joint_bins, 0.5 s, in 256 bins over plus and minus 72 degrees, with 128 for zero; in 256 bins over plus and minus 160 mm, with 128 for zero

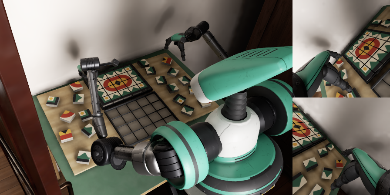R joints 59 31 -22 89 40 -85 6, 653 -233 148, 2 0 -100, 97 25 1, 96, tips 15 -12 123, 24 105 124, 6 106 125, -10 40 67, -22 39 59. L joints 57 23 -15 89 33 -89 1, 650 223 147, 1 0 -100, -97 26 -1, 96, tips 15 12 123, 24 -105 124, 6 -106 125, -10 -40 66, -21 -39 59. Torso joints 183. Base. Camera -258 570 1070, 56 -40 -72, -52 -85 7

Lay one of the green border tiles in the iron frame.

127 128 128 127 130 130 125 213 128 138 129 129 116 129 128 118 128 128 128 128 128 128 128 128 128 128 128 128 128 128 213 128 118 129 129 140 129 128 138 128 128 128 128 128 128 128 128 128 128 128
